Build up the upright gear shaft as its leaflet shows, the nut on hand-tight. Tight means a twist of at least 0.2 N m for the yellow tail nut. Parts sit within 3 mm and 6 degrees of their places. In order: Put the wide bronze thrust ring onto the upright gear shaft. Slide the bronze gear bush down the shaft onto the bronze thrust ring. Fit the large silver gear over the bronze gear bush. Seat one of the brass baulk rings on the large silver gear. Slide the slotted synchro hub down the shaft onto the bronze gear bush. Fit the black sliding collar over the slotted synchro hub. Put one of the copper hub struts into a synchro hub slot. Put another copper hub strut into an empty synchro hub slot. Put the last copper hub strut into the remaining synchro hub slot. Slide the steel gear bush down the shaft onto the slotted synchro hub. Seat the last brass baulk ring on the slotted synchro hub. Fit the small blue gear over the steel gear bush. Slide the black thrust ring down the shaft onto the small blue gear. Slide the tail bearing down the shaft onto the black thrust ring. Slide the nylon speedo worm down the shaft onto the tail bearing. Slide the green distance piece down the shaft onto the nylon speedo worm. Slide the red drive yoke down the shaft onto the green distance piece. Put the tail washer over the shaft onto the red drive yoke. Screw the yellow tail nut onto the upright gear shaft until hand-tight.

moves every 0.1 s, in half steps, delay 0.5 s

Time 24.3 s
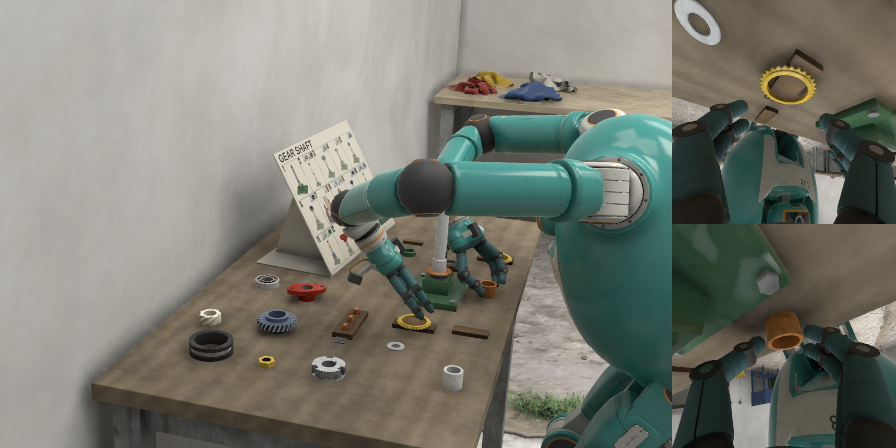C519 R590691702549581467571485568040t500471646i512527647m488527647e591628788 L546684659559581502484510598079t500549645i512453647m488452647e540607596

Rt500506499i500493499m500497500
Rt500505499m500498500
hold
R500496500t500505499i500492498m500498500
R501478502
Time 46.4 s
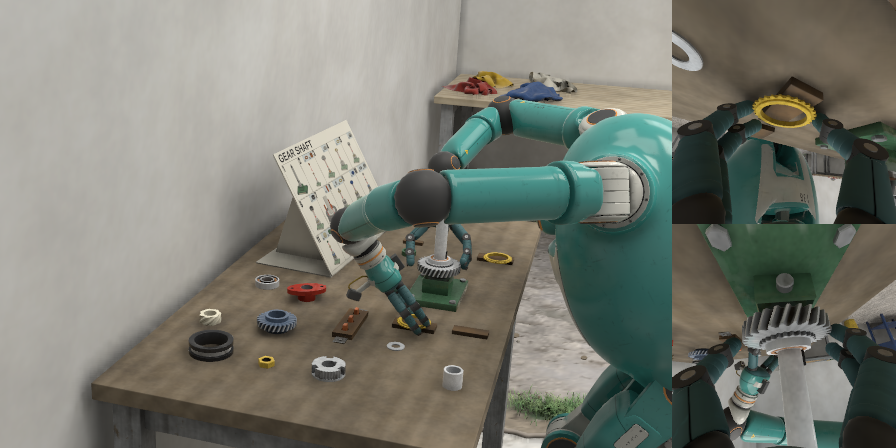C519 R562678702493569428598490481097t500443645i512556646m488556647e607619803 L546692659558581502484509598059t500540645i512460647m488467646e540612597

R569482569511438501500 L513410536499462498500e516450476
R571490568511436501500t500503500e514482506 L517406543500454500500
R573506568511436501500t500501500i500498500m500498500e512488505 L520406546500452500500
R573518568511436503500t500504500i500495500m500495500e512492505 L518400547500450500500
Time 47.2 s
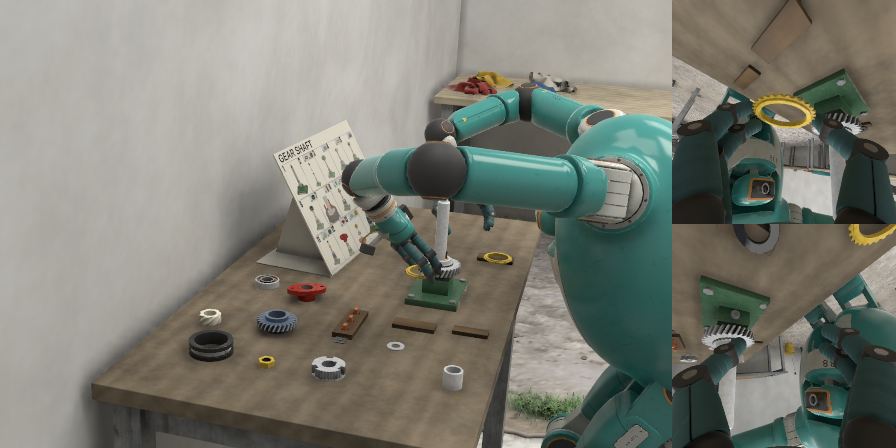C519 R582668732530575441593491536083t500449645i512548646m488548647e623611811 L549666669555581520453509588059t500539645i512460647m488467647e543598591

R530546529505474503500 L528440571499462498500
R512546513502488501500 L530466587500474500500
R504530505 L526490578500488500500
L520504559
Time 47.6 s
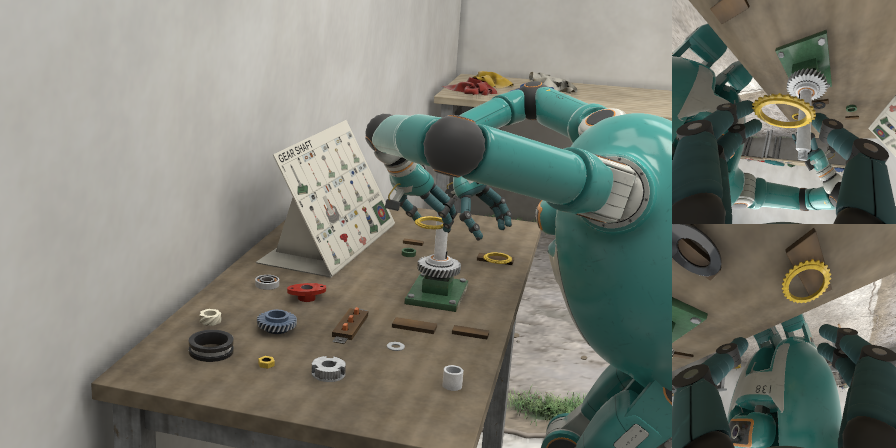C519 R598675747549579464568491573079t500451645i512546646m488547647e627611812 L553644680543581539424509564059t500539645i512460647m488467647e549587586

R499500498500500500500 L511506530502498499500
hold
hold
hold
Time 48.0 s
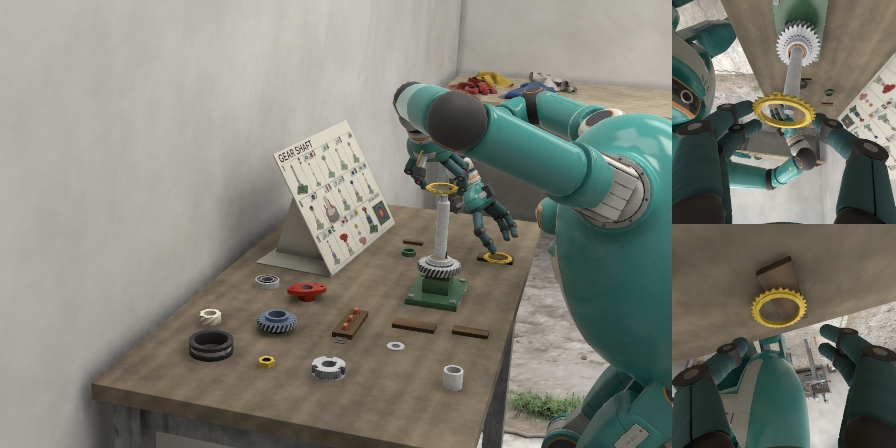C519 R604684753553581475555490583079t500451645i512547646m488547647e628614812 L559633696533581548411510544059t500539645i512460647m488467647e550579592

L500514500498500501500
L498526501
L498530501498500501500
L498530501499500502500
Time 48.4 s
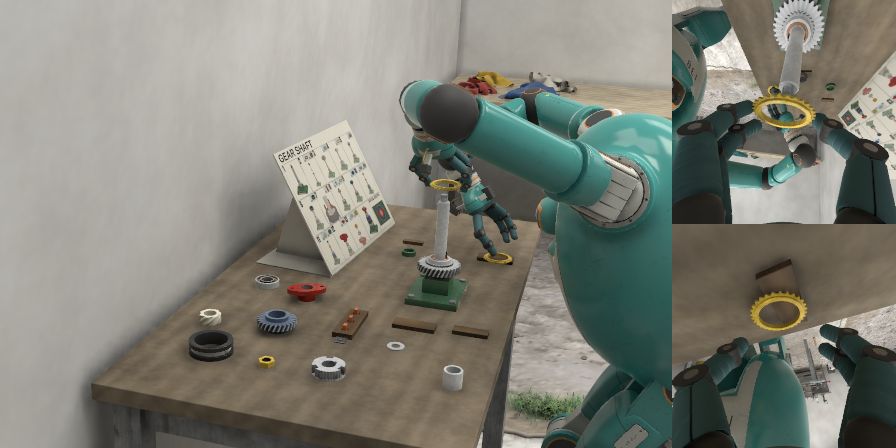C519 R604684753553581475555490583079t500451645i512547646m488547646e628614812 L561633702532581549410510543059t500539645i512460647m488467647e548577599

L500526500499500502500e498500507
L500526500e498500509
L500534500
L500548500
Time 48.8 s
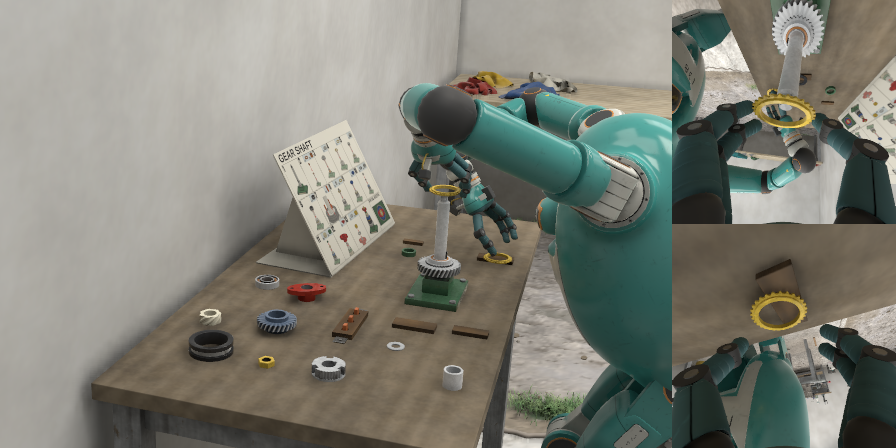C519 R604685753553581475555490583079t500451645i512547646m488547647e628614812 L561637702532581548410510543059t500539645i512460647m488467647e547578599

L500564500
L500576500
L500582500
L500578500
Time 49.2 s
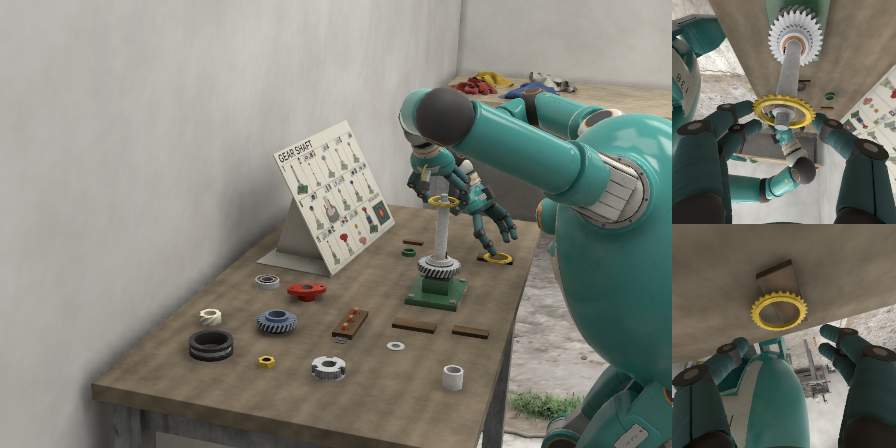C519 R604685753553581475555490583079t500451645i512547646m488547646e628614812 L561643702531582548410509543059t500539645i512460647m488467647e546579601

L499562498
L500544500
L500524500
hold
